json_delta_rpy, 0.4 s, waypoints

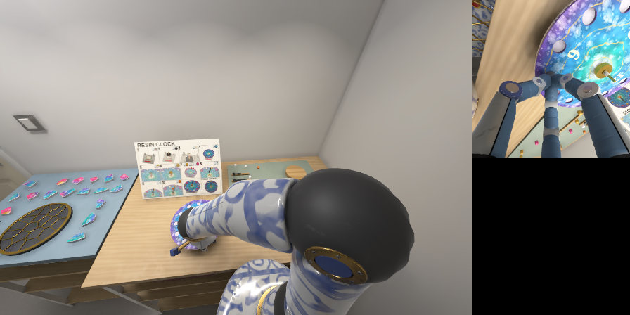R 303 229 96, 29 1 -96, 96 2 29, 0, tips 0 -8 147, 6 3 147, -6 4 147. Base. Camera 25 143 705, 77 -8 -64, -10 -99 0

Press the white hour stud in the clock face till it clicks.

{"arm": {"position": {"x": 3.5, "y": -0.6, "z": -10.9}, "rotation": {"roll": 1.1, "pitch": 0.2, "yaw": 0.0}, "thumb": {"thumb_x": 0.0, "thumb_y": 3.3, "thumb_z": -1.8}, "index": {"index_x": -6.5, "index_y": -3.7, "index_z": -3.5}, "middle": {"middle_x": 6.6, "middle_y": -3.7, "middle_z": -3.2}}, "base": {"forward": -0.1, "left": 0.0, "turn_left": 0.0}}
